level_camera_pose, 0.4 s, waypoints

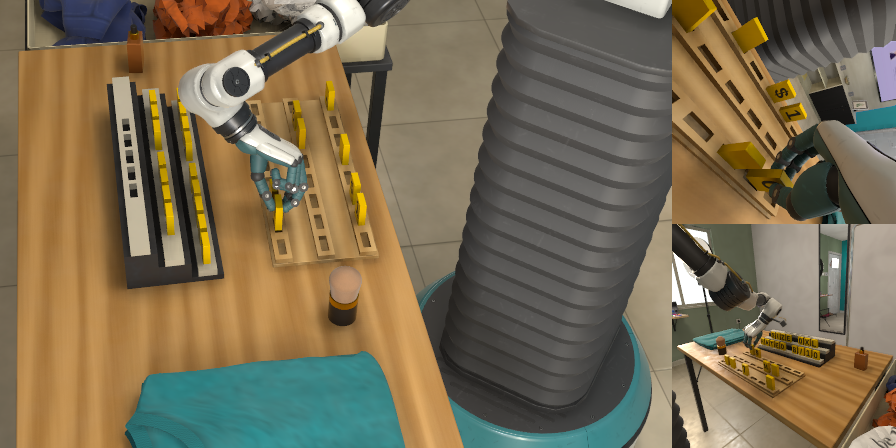R -16 1257 1288, 7 90 -43, 98 1 18, 6, tips 15 36 124, 24 58 125, 6 57 125, -10 40 62, -21 40 56. Base. Camera 1322, 4 71 70, 100 -6 0
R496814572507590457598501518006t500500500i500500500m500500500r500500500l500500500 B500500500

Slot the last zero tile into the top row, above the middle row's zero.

R487798577489590457597501476000t501512496i499494498m500493497r500500496l500500498
